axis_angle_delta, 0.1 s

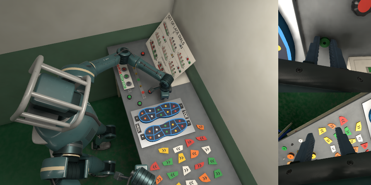R 350 -270 311, 0 0 -100, 0 100 0, 44. L 526 257 15, 0 1 -100, 0 100 1, 20. Base. Camera 317 -295 1156, 4 45 -89, 100 -4 3

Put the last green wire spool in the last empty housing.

right position: 0.0 0.0 0.0; rotation: -0.91 0.16 -0.38 0.1
left position: 0.0 0.0 0.9; gripper: 1.6
base: 0.0 0.0 0.0
